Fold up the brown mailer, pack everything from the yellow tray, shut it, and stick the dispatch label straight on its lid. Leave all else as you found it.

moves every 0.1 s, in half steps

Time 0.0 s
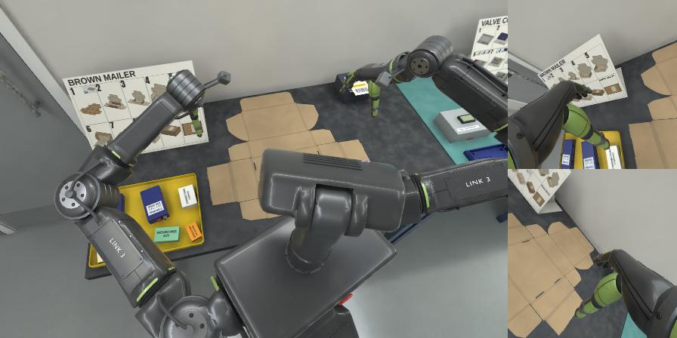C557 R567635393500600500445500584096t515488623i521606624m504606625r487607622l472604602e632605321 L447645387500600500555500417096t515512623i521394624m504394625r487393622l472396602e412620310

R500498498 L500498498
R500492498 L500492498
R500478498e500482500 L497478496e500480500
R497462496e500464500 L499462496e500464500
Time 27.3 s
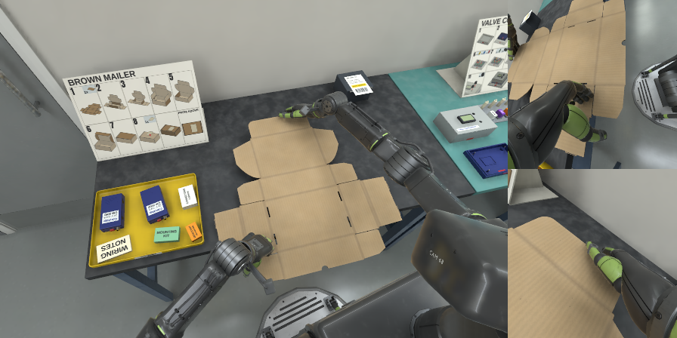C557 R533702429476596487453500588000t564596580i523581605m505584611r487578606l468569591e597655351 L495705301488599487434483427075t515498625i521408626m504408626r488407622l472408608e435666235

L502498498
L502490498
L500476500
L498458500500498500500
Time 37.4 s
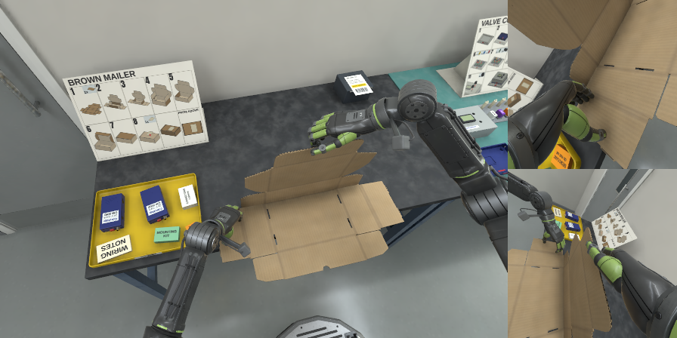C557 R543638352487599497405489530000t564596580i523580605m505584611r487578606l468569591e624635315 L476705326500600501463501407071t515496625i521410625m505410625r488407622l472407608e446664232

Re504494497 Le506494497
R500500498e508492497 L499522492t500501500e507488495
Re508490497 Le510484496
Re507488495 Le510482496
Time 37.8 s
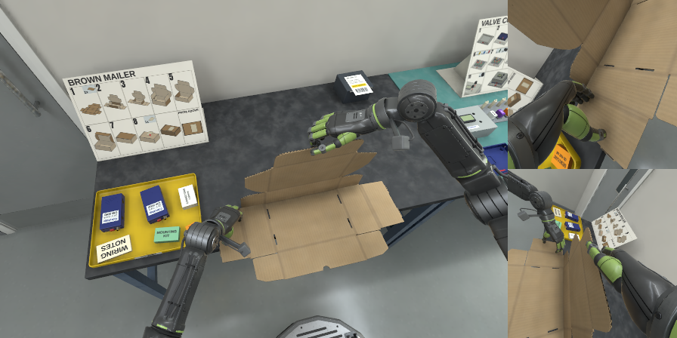C557 R543638352487599497405489530000t564596580i524580604m505584611r487578606l468569591e625633314 L476705326500600501463501407071t515495625i521410626m505410625r488407622l472407608e446661231

Re507488495 L499520492e510484496
Ri499500500e506490497 Le510488498
R502498498i499500501
hold
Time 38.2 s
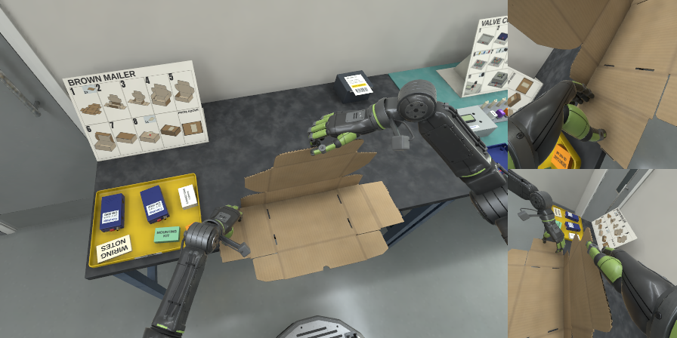C557 R543638352487599497405489529000t564596580i523581605m505584611r487578606l468569591e626631314 L476705326500600501463501407071t515495625i521410626m505410625r488407622l472407608e447657230

hold
hold
hold
R507506458505480503500i501499500
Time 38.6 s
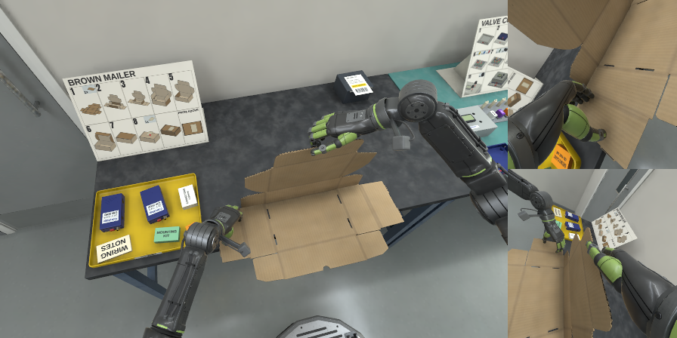C557 R544638351487599498405488528000t564596580i523581605m505584611r486578606l468569591e626631314 L476705326500600501463501407071t515495625i521410626m505410625r488407622l472407608e447657231

R517514416510462509500
R524526399510464511500
R525534403508474511500 L501520492
R521544407504484513500i500500499
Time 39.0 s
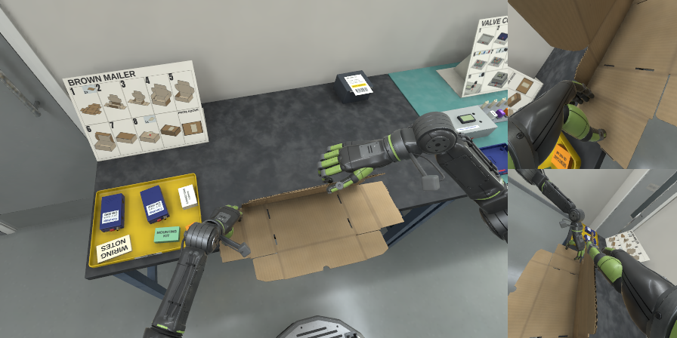C557 R548645331480598502402480504000t564596580i523580605m505584611r486578606l468569591e637642309 L476705326500600501463501407071t515495625i521410626m505410625r488407622l472407608e447657231

R520552412501494516500
R519558416499500516500
R517562420498500514500
R515558433500500512500
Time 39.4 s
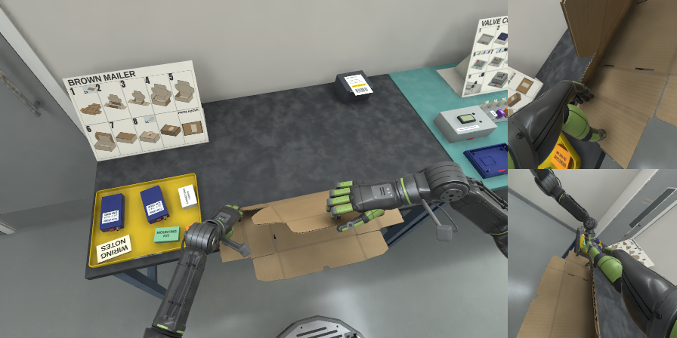C557 R552657313469595501405469503000t564596580i523580604m505584611r486578606l468569591e649655298 L476705326500600501463501407071t515495625i521410626m504409625r488407622l472407608e447657231

R512548447499500508500
R508540460
R505532471i500499501
R503518483
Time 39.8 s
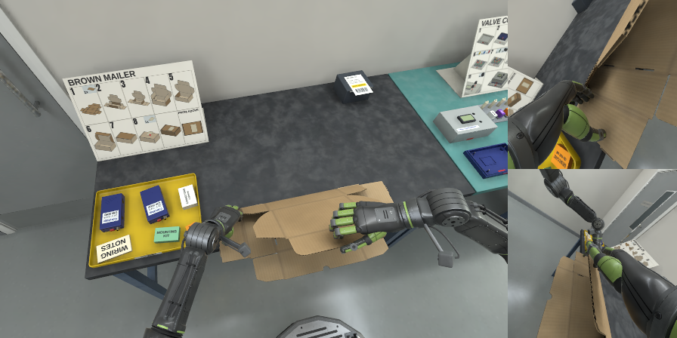C557 R553665305466594501406466503000t564596580i523580605m505584611r486578606l468569591e656661290 L476705326500600501463501407071t515495625i521410626m504409625r488407622l472407608e447657231

Ri499500501
hold
hold
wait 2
R500500500500500502500i501500500
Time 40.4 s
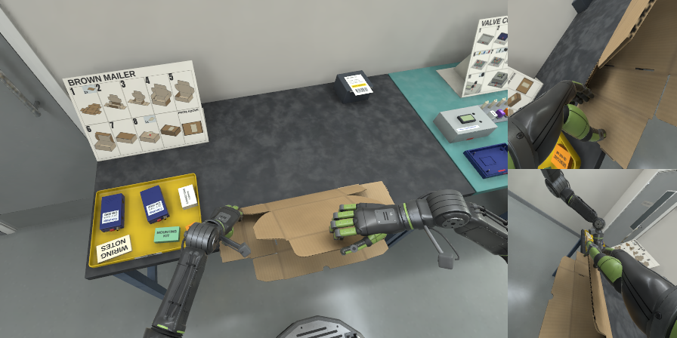C557 R553665305466594501406466503000t564596580i522580605m505584611r486578606l468569591e656662289 L476705326500600501463501407071t515495625i521410626m504409625r488407622l472407608e447657231

hold
Ri501500499
hold
hold
R490460538499500494500
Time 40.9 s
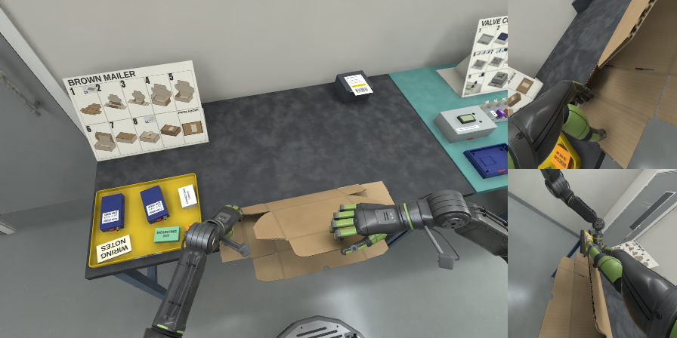C557 R553665305466594501406466503000t564596580i523580604m505584611r487578606l468569591e657662289 L476705326500600501463501407071t515495625i521410626m504409625r488407622l472407608e447657231

R480420578500500488500
R474406600499498484500
R475416605499500482500
R473428610497506480500
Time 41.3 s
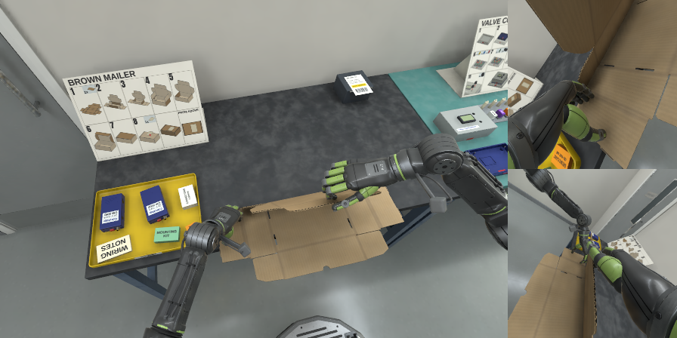C557 R549647328477597500403477504000t564596580i524580604m505584611r487578606l468569591e642648305 L476705326500600501463501407071t515495625i521410626m504410625r488407622l472407608e447657231

R474438614495516483500
R474454616491532485500
R477468619490546487500
R478482623486554490500
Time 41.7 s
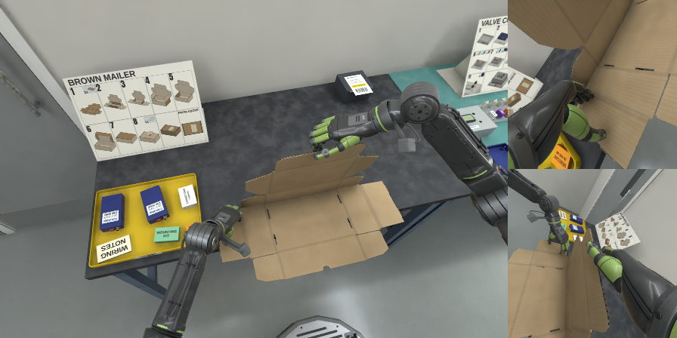C557 R544638353487599496405489530000t564596580i524580604m505584611r487578606l468569591e627633313 L476705326500600501463501407071t515495625i521410626m504410625r488407622l472407608e447657231

R482496625487556494500
R483506618487552496500
R485504606489548496500
R503466564495532497500
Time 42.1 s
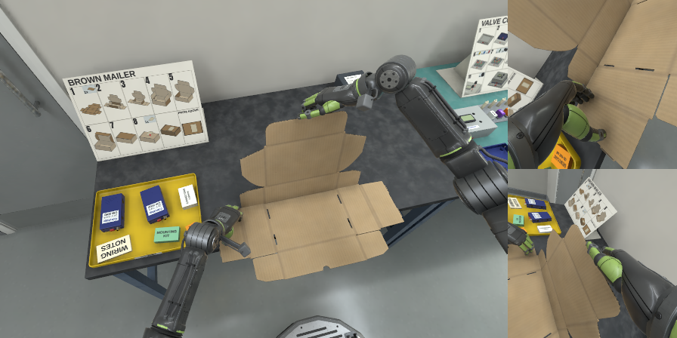C557 R540638376488599488421498562000t564596580i524580604m505584611r486578606l468569591e611620315 L476705326500600501463501407071t515495625i521410626m505410625r488407622l472407608e447657230

R525424516506516497500
R556418481514508498500e562478506
R582438458515504495500
R599458447517504495500
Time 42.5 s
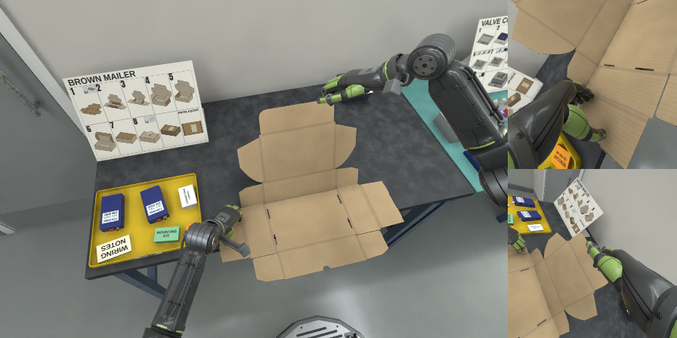C557 R553622371490600498424494565000t564596580i524580604m505584611r487578606l468569591e621615316 L476705326500600501463501407071t515495625i521409626m505409625r488407622l472407608e448657230

R602466443517504495500
R591504438514502498500
R576554435509498503500
R564592433505494507500
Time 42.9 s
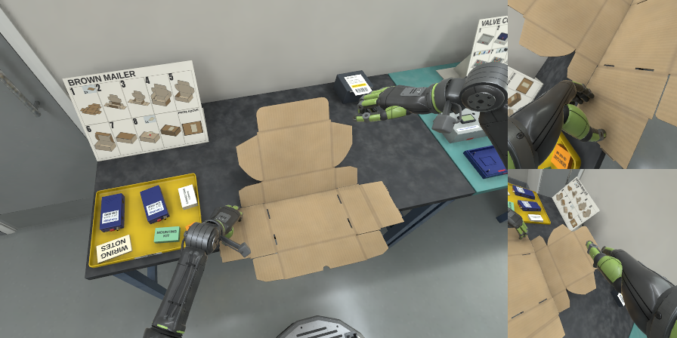C557 R571627358490599509425487565000t564596580i524580604m505584611r487578606l468569591e644624311 L476705326500600501463501407071t515495625i521410626m504409625r488407622l472407608e448657230

R560604431506494509500
R559606429506494509500
R559604429506494509500e608550407
R559606429506494509500
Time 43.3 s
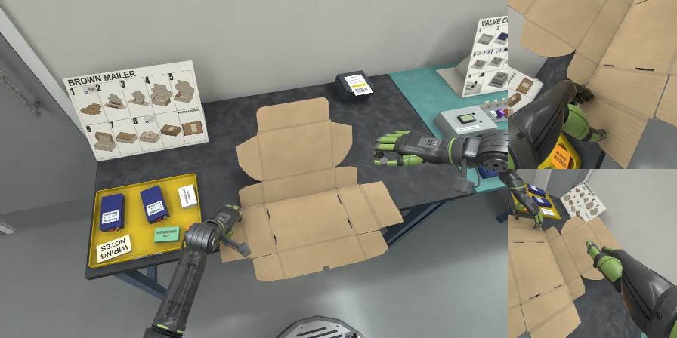C557 R584649344483598514423478560000t564596580i524580604m505584611r487578606l468569591e667639294 L476705326500600501463501407071t515495625i521410626m504410625r488407622l472407608e448657230

R557604430506494509500
R542576448503496508500
R518534475
R501506496
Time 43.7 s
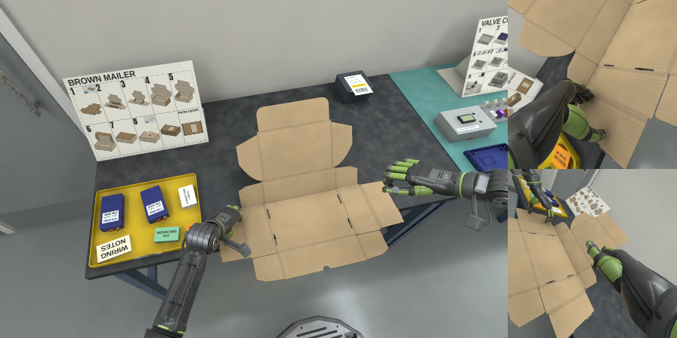C557 R591662335479596516423474558000t564596580i524580604m505584611r487578606l468569591e682640277 L476705326500600501463501407071t514495625i521409626m504409625r488407622l472407608e448657231

hold
hold
Rt503497502i499501504
Rt512476515i499507513m500503503r500502502l500500501
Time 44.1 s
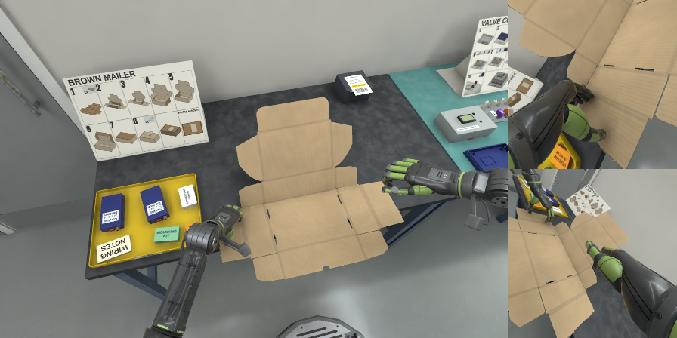C557 R591662335479597515423474558000t566593582i523581608m505585612r486578606l468569591e682640277 L476705326500600501463501407071t515495625i521410626m504409625r488407622l472407608e448657231

Rt505445534i498516519m500510509r501509509l501506507
Rt476420541i498521514m499516512r501519514l503519514
Rt444422528i499515505m499514509r501522512l503533508
Rt450449511r500517505l502528501
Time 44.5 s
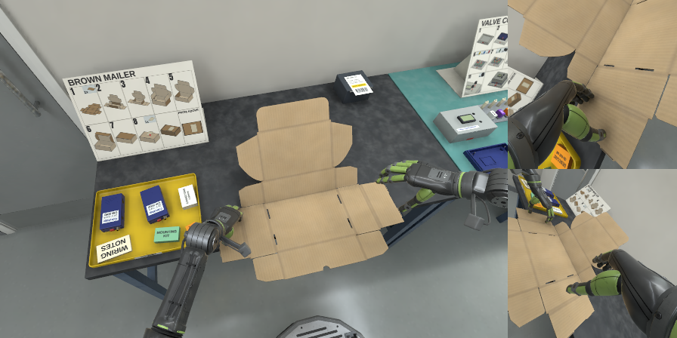C557 R591662335479597515423474558082t535506627i521604625m504602624r487602621l471598604e682640277 L476705326500600501463501407071t515495625i521410626m504409625r488407622l472407608e448657231

Rt471472498i500501500m500505502l502513498
Rt488488497r500503500
Rm500502500
Rt497500500i500498501m500499500r500498500
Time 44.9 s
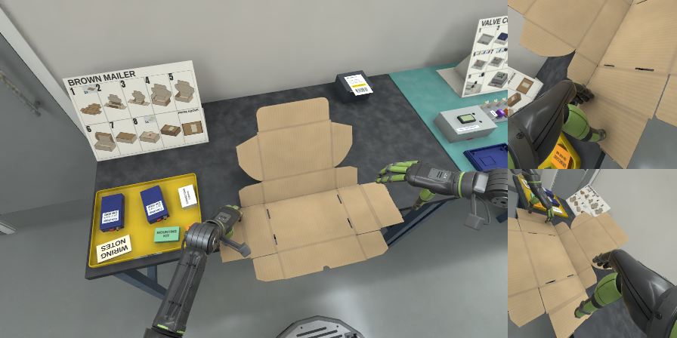C557 R591662335479597515423474558096t516489623i521605624m504606626r487607621l472604602e682640277 L476705326500600501463501407071t515495625i521410626m504409625r488407622l472407608e448657231

R491518481505502503500t499512501i500485501m500489500r500487500l500492504 L507502493494504501500t500503500i500499500m500498501
R478546453509504507500t500511501i500486501m500488500 L517472493494510501500t500505500i500496500m500496501r500498500l500497499
R471564432510506511500t500512500i500490499m500489499r500488500 L544458497498526500500t500506500i500495500m500495501r500496500l500495498
R469566424512508514500i500491499m500489499r500487500l501493503 L571462498500542500500t501505500m500496500r500496500
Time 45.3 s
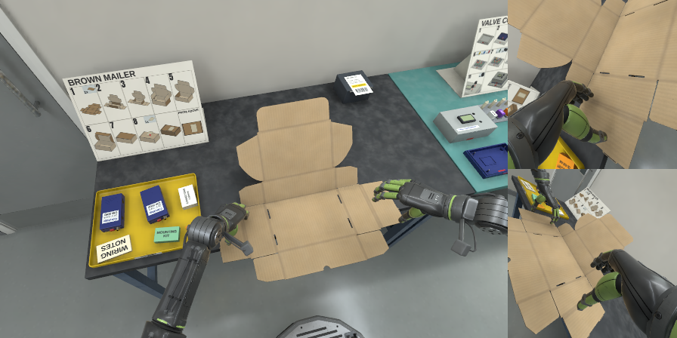C557 R586672325474594521426467559073t515503627i521589625m504592625r487591621l472596606e685642272 L482700326500600499451499413082t514501625i521405626m504405626r487405622l472404607e447656233

R469568422512508514500i500488500m500488500r500487500l501487503 L590478495498552498500r500497500
R467568424512506514500t500504498i500489500m500488500r500489500 L593484497498554498500i500499500
R468568428512506512500t500511500i500495500m500495500r500495500 L590490503498548498500
R468570428512506512500t500512500i500497500m500495500r500497500l500496500 L591498513498542498500
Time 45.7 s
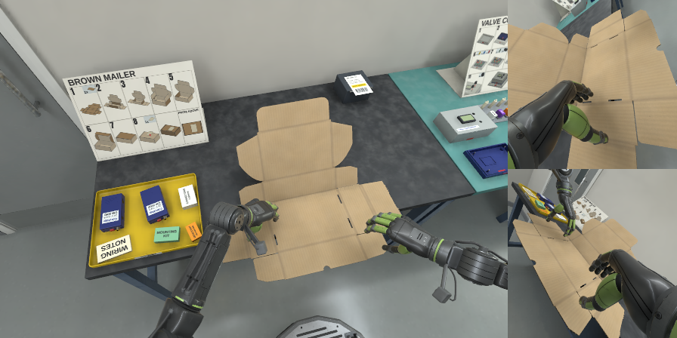C557 R578686310465589531434454559053t515511624i521578625m504580625r487579621l473583609e683657258 L502697326499600498423498437085t515503625i521403626m504403626r487403622l472403606e453657243

R472578440512504514500t500506500i500496500m500498500l500496500 L591506524500536500500
R477590457515502516500t501518497i500488498m500493499 L590512532500530500500
R480584477514502514500t500506500i500497500m500498500 L591516536500526500500
R477564494512500510500t501517497i500494499m500495499 L593516537500526500500
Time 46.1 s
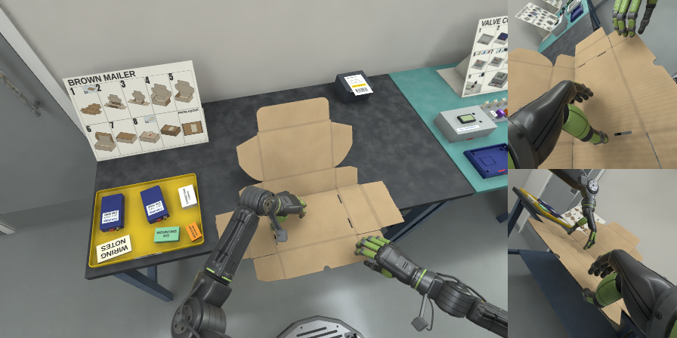C557 R573703303457581540441441555034t515524623i521571625m504575625r487578621l473580609e675672234 L522700333499600497410498456085t515503625i521403626m504403626r487403622l472403606e465660258

R470534515507500507500t500493501i500507501m500502501 L567512527500520500500
R466510528t499491501 L530504511
R472496525t499488502
Rt500495500
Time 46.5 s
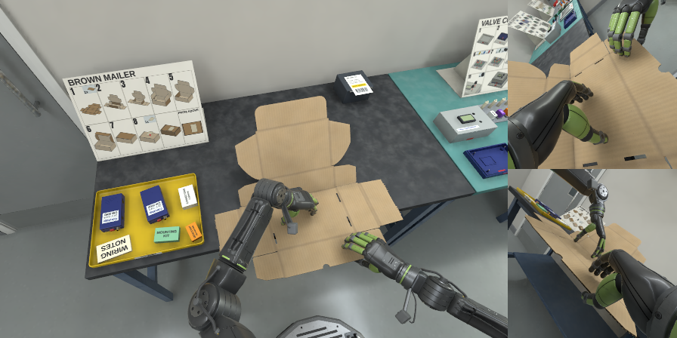C557 R567706308455579541442439554045t515517624i521576625m504577625r487578621l473580609e667678236 L528702336498600497408497462085t515503625i521403626m504403626r487403622l472403606e473660264

Rt500499500
hold
hold
R500500500
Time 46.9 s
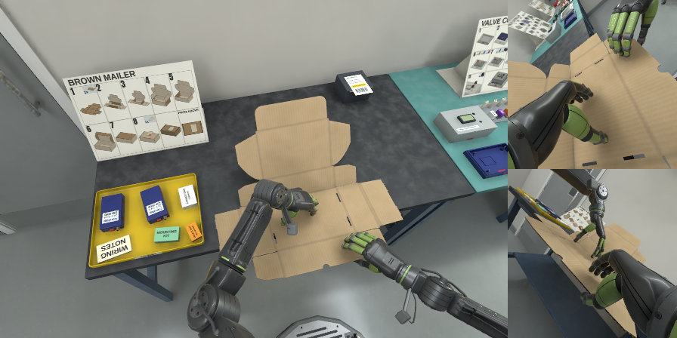C557 R567706308455579541442439554045t515516624i521576625m504577625r487578621l473580609e667678236 L528702336498600497408498462085t515503625i521403626m504403626r487403622l472403606e473660264

hold
L500500500
hold
hold
hold
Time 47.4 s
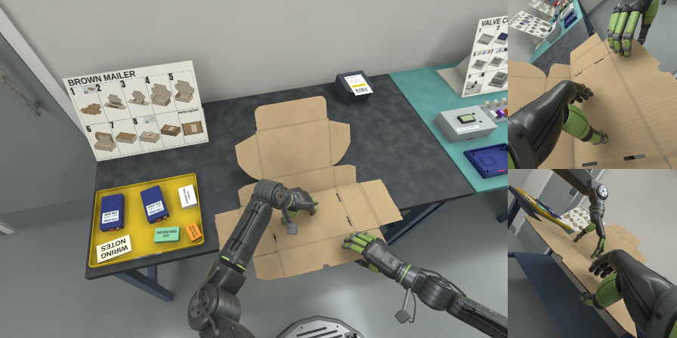C557 R567706308455579541442439554045t515516624i521576625m504577625r487578621l473580609e667678236 L528702336499600497408498461085t515503625i521403626m504403626r487403622l472403606e473660264

L498498500504502499500
L498498500506502497500
L500508498
L500516498502500500500
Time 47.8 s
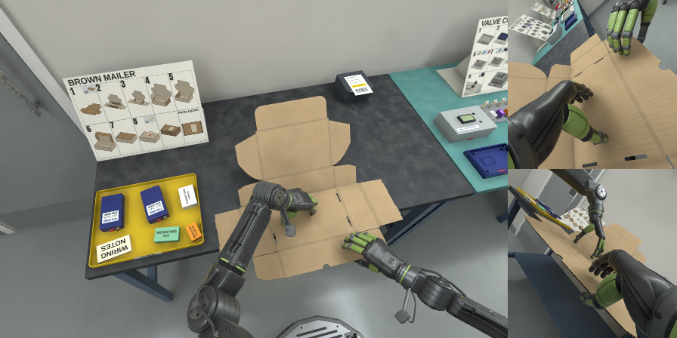C557 R567706308455579541442439554045t515516624i521576625m504577625r487578621l473580609e667678236 L528703337500600500407500462085t515503625i521403626m504403626r487403622l472403606e473661263

L500512498
hold
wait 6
L500502498
L500506498
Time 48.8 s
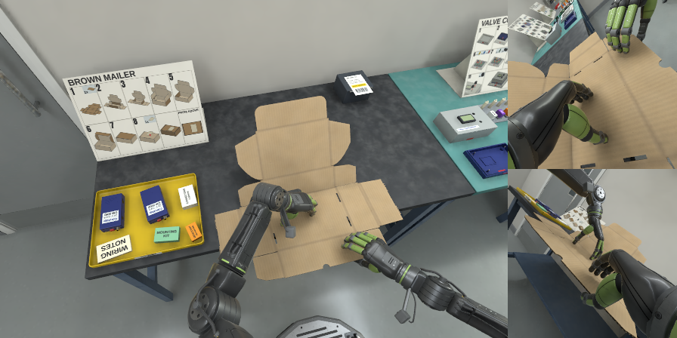C557 R567706308455579541442439554045t515516624i521576625m504577625r487578621l473580609e667678236 L528704337500600500407500462085t515503625i521403626m504403625r487403622l472403606e473661263

L500512498m500499500
L499514496
L499514496
hold
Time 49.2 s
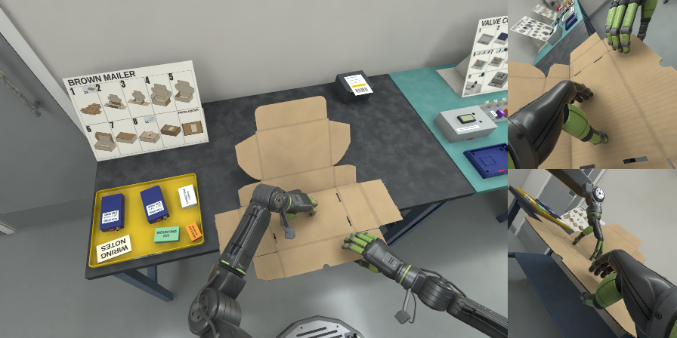C557 R567706308455579541442439554045t515516624i521576625m504577625r487578621l473580609e667678236 L528705337501600501407501462085t515503625i521403626m504404624r487403622l472403606e473662262

Lm499498501
hold
Lt499500500
R497488507500498498500 L497516496m499497501
R495472519
R494458525495498495500 L497518496
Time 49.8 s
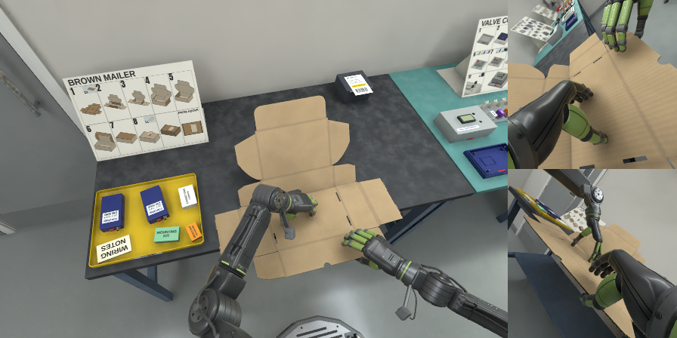C557 R567703310456580540441440554049t515513624i521576625m504577625r487578621l473580609e668677240 L528705337501600502407501462085t515503625i521403626m503403624r487403622l472403606e473662262

R492448524493498493500t499503500 L499520496m501497502
R491446522492498491500t499506500
R488448524492500491500t500509500 L497520494
R487454531492500491500t500510500 Lt500499500
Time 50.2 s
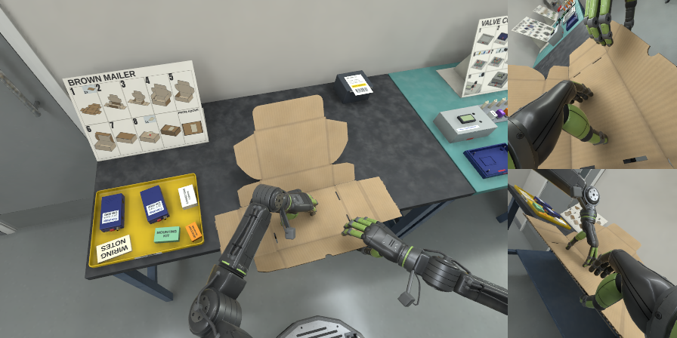C557 R565693314461585535437447557050t515512625i521576625m504577625r487578621l473580609e670674254 L528705337501600502408502462086t515504624i521403626m503403625r487403622l472403606e473662262

R488458536495498493500t500510500
R486464541t500510499 Lm501498502
R485472547498500498500t500510499
R486480549t499511499 Lt500498500m502499502
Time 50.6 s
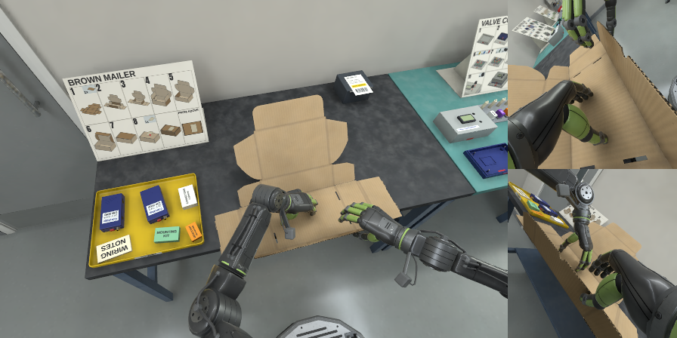C557 R563688323463587533435451558048t516514625i521576625m504577625r487578621l473580609e667671266 L528705337501600502408502462086t515504624i521403626m503403625r487403622l472403606e473662262

R486488551t499511499
R487498547
R488504538t499511499 Lt500498500
R491506530t499510498 Lm501499501
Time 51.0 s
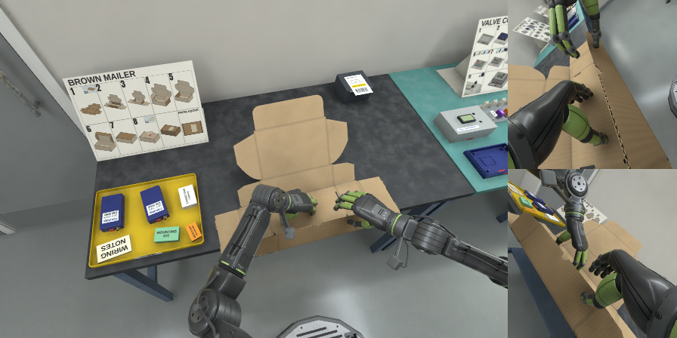C557 R561688331463587533435451558044t516517625i521576625m504577625r487578621l473580609e664670273 L528705337502600502408502462086t515504624i521403626m504403625r487403622l472403606e473662262

R492508526
R494510523
R494510523t498506499
R495508519t498504500 Lt500498501m501500501
